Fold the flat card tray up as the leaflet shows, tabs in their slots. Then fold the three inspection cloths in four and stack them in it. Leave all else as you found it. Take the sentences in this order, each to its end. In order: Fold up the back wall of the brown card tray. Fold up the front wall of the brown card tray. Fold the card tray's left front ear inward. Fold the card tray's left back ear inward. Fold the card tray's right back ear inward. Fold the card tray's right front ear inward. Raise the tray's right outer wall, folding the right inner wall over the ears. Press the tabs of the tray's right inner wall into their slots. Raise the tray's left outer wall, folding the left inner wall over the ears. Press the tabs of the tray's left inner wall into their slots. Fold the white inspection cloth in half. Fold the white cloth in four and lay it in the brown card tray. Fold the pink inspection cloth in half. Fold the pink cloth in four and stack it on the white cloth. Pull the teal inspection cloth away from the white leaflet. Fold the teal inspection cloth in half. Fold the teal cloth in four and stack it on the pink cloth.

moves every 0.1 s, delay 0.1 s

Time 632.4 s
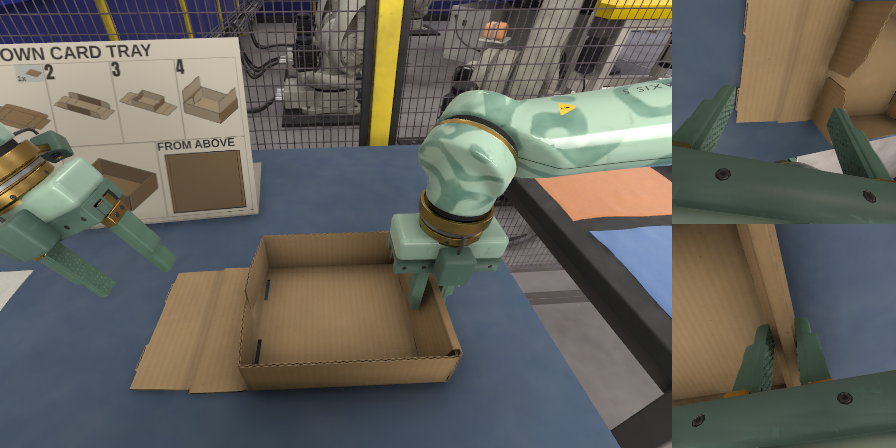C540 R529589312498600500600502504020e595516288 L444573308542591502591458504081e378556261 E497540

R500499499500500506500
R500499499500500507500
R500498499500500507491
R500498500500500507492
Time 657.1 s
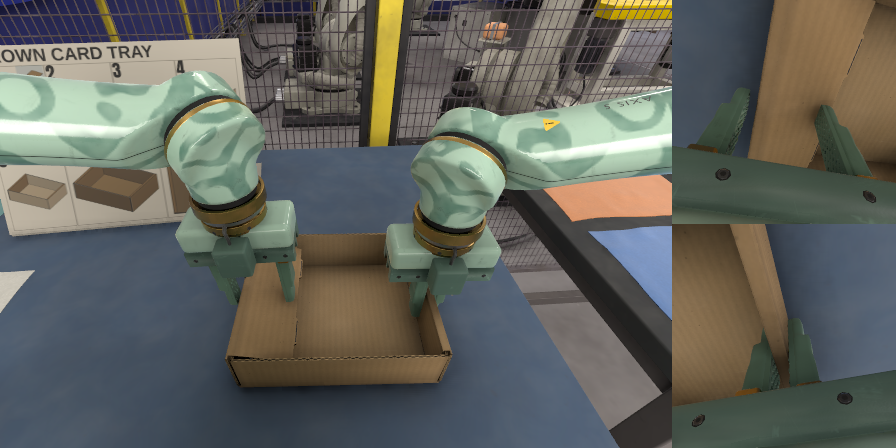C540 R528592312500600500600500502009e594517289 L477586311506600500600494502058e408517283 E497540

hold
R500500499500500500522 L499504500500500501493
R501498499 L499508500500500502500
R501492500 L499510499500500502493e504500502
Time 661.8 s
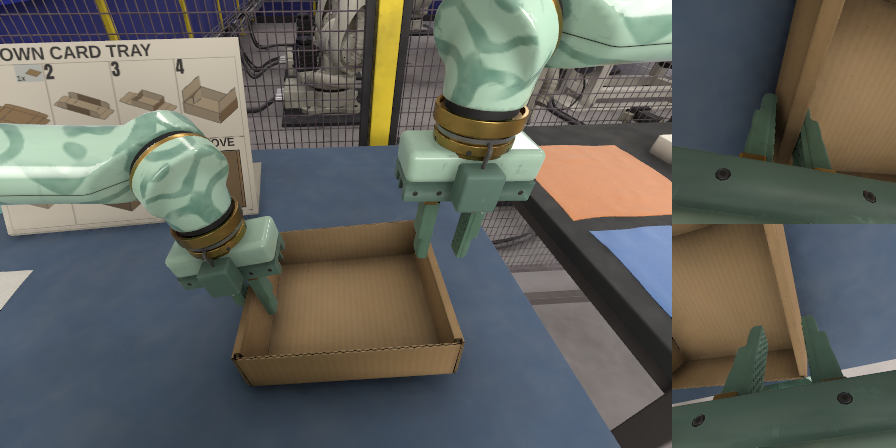C540 R528565311500600500600500502031e594504282 L477592311523597500597477502015e400525281 E497540

L500500499500500508500
L500499499500500508500
L500499500500500506500
hold
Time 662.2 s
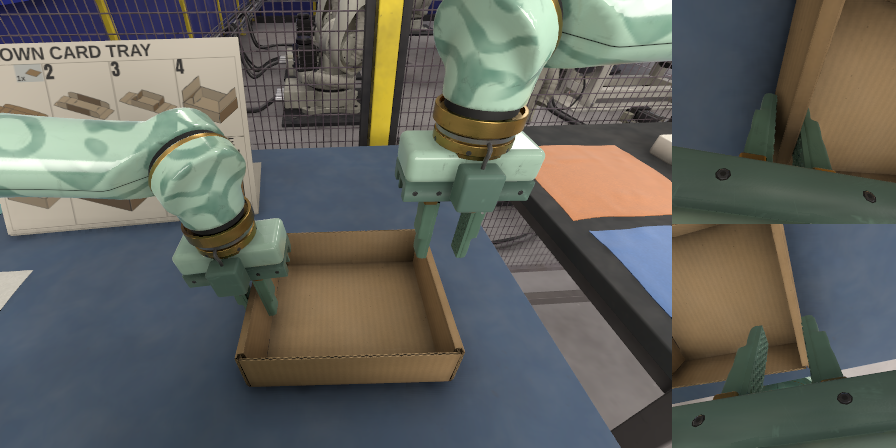C540 R528565311500600500600500502031e594504282 L477592311514599500599486502014e404522283 E497540

hold
hold
L500501499500500502512
L500502499500500504500
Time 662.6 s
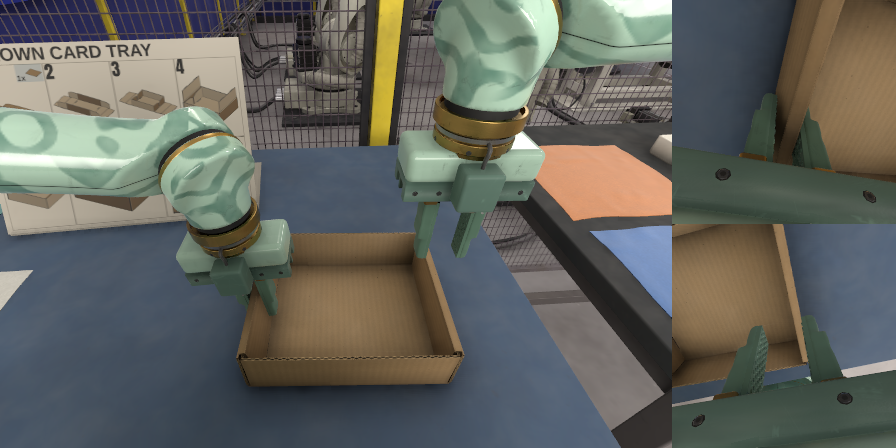C540 R528565311500600500600500502031e594504282 L477592311511599500599489502014e406522283 E497540

L500504499500500504500
L500504499500500503500
L500502499500500502500
L500500500
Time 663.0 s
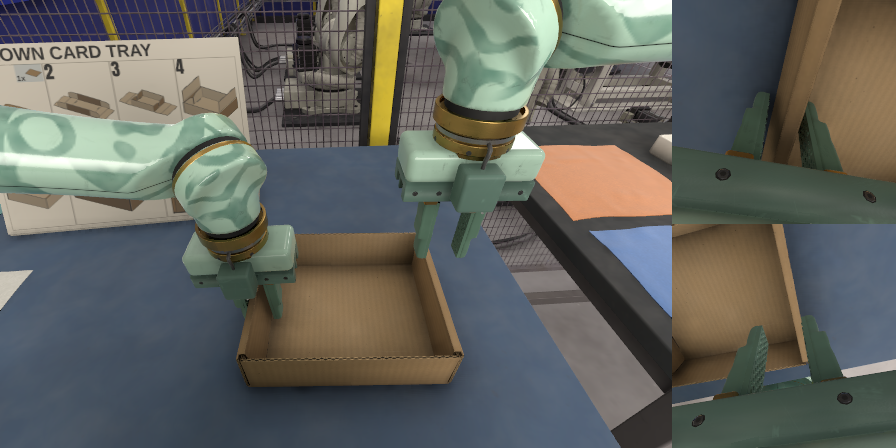C540 R528565311500600500600500502031e594504282 L477594311506600500600494502026e409521284 E497540

hold
hold
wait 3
L500500498
hold
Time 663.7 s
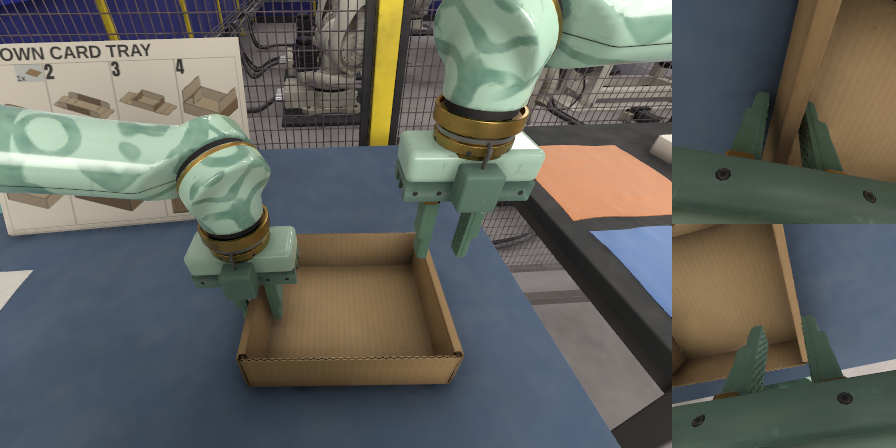C540 R528565311500600500600500502031e594504282 L477594311505600500600495502026e409521285 E497540

L500499499
hold
hold
L500499500500500500474
hold
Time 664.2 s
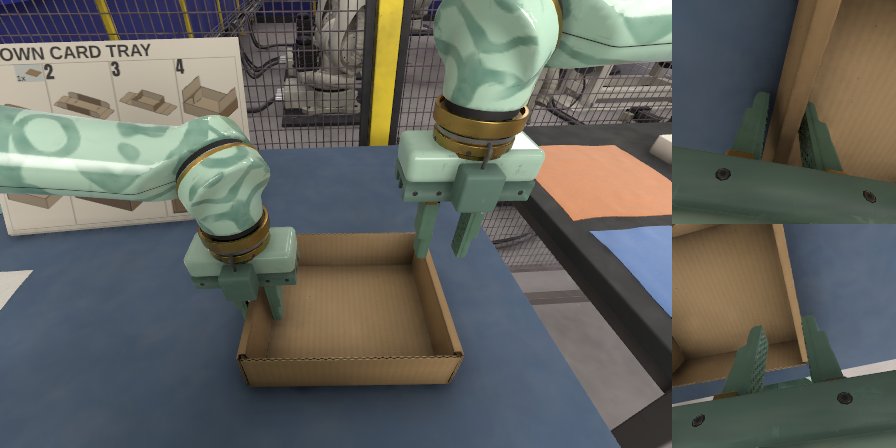C540 R528565311500600500600500502031e594504282 L477594311505600500600495502024e409521285 E497540

hold
hold
hold
L500500499500500499500
L501500499500500498500
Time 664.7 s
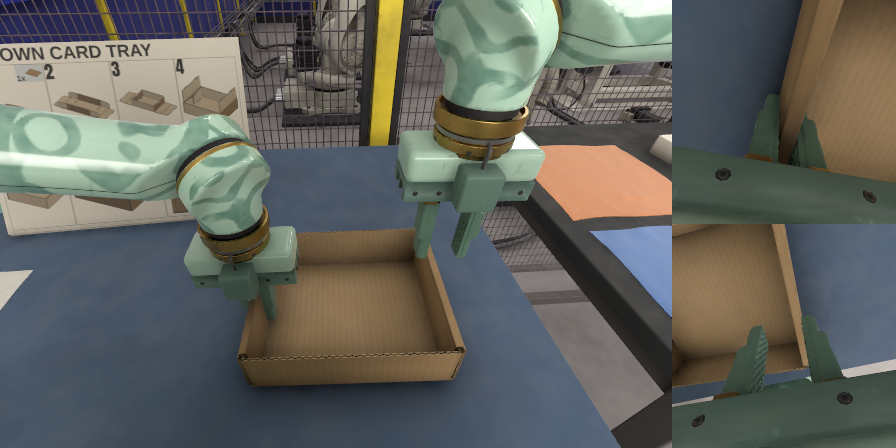C540 R528565311500600500600500502031e594504282 L477594311505600500600495502009e409521285 E497540

hold
hold
hold
L500500500500500503500
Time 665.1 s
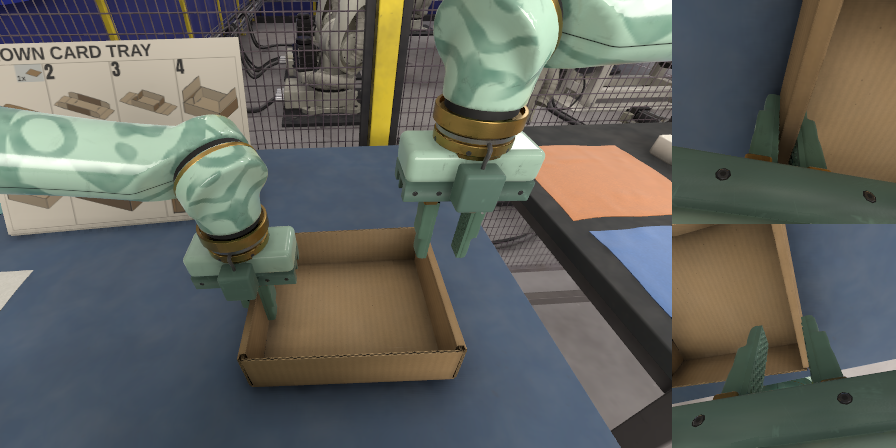C540 R528565311500600500600500502031e594504282 L477594311507600500600493502009e408521285 E497540

L500500500500500506500
L500500499500500507500
L500501499500500506500
L500501500500500504500
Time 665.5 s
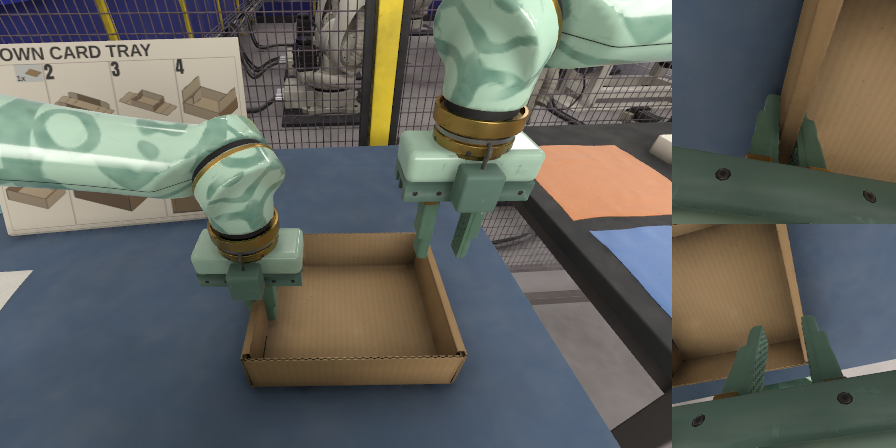C540 R528565311500600500600500502031e594504282 L477594311499600500600501502009e412519286 E497540

L499501500
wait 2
L499502499500500502500
L499504499500500500500
L499506499500500499500
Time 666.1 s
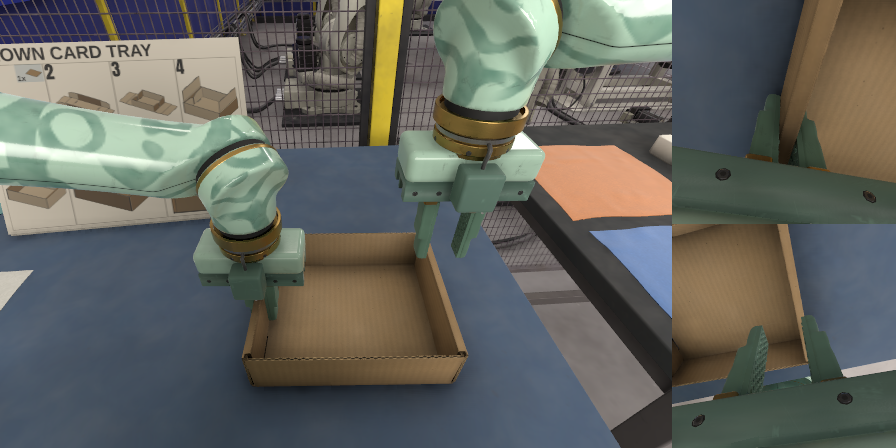C540 R528565311500600500600500502031e594504282 L477594311499600500600501502009e413519286 E497540

L499509499500500499500
L499511499
L499513499
L499513499
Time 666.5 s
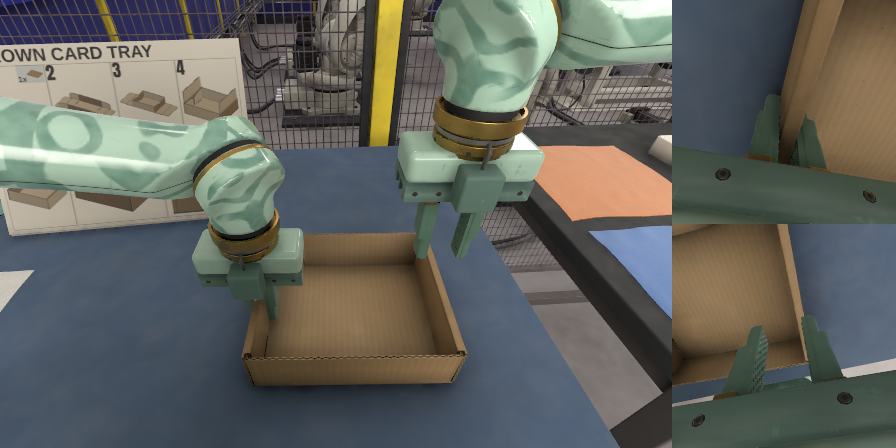C540 R528565311500600500600500502031e594504283 L477595311500600500600500502009e412520286 E497540

L499513499
hold
hold
hold
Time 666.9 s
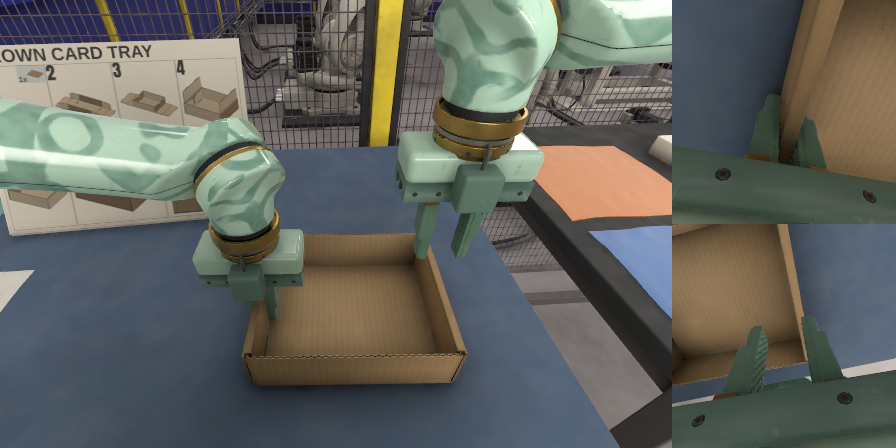C540 R528565311500600500600500502031e594504283 L477595311500600500600500502009e412520286 E497540

L499509499
L499505499
L499502499
L499500499
hold
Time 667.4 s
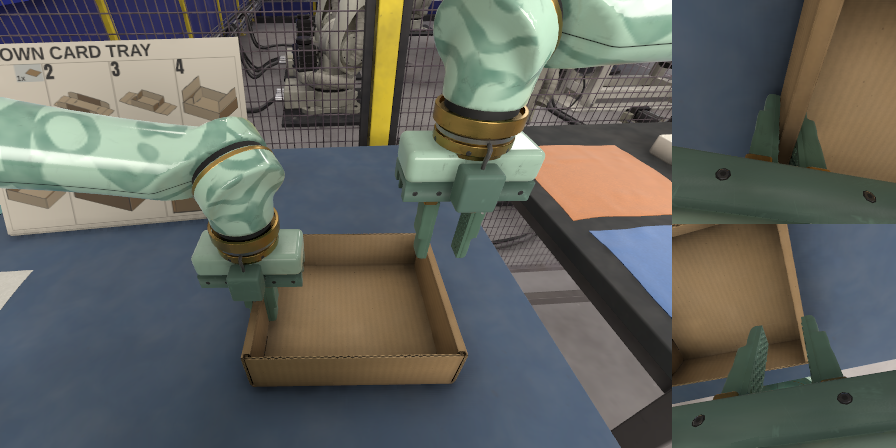C540 R528565311500600500600500502031e594504282 L477594311500600500600500502009e412520286 E497540

L500500499
hold
hold
L500496499500500500520
L500490499
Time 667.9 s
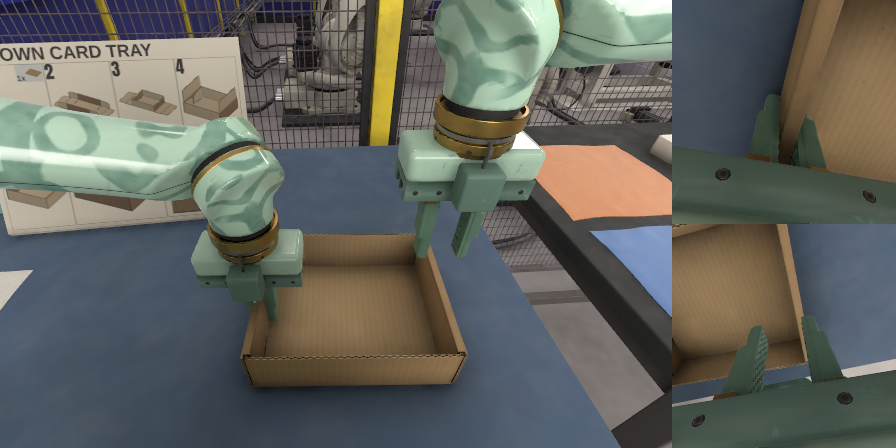C540 R528565311500600500600500502031e594504282 L477594311500600500600500502009e412520286 E497540

L500478499
L500468500
L500466499
L500470499
